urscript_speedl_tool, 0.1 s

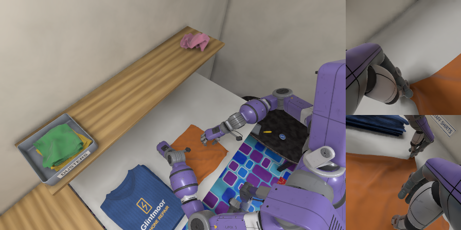R 211 961 445, -4 100 -6, -100 -4 -9, 29, tips 15 25 124, 21 69 125, 4 69 125, -12 69 122. L -41 1014 420, -2 99 11, 63 10 -77, 0, tips 11 -52 120, 20 -41 122, 2 -55 129, -12 -47 121. Base. Camera 1826, 0 83 56, 100 0 0

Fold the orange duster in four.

speedl(in_tool([-0.119, 0.034, -0.006, 0.03, -0.07, 0.53]), a=5) # right
rq_move(177) # right
set_thumb([0.000, 0.000, 0.000]) # right
set_index([0.000, 0.000, 0.000]) # right
set_middle([0.000, 0.000, 0.000]) # right
set_ring([0.000, 0.000, 0.000]) # right
speedl(in_tool([0.000, 0.000, 0.000, 0.00, 0.00, 0.00]), a=5) # left
rq_move(255) # left
set_thumb([0.000, 0.000, 0.000]) # left
set_index([0.000, 0.000, 0.000]) # left
set_middle([0.000, 0.000, 0.000]) # left
set_ring([0.000, 0.000, 0.000]) # left
set_base([0.000, 0.000, 0.00])
